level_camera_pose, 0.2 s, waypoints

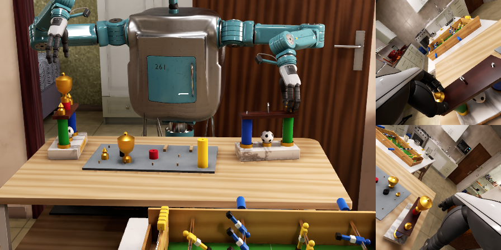R -451 300 1930, 0 100 0, -18 0 -98, 96, tips 15 -12 123, 21 106 124, 4 106 125. L 330 448 1779, 0 100 1, -25 -1 97, 25, tips 15 -27 124, 24 -66 125, 7 -67 125. Base. Camera 617, 0 27 96, 100 1 0
R387575732500600500482500402096t500500500i500500500m500500500 L583612695500600501475499597025t500500500i500500500m500500500 B500500500

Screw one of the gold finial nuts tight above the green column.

L583612694500600501431499572024t501499500i501500500 B500501500
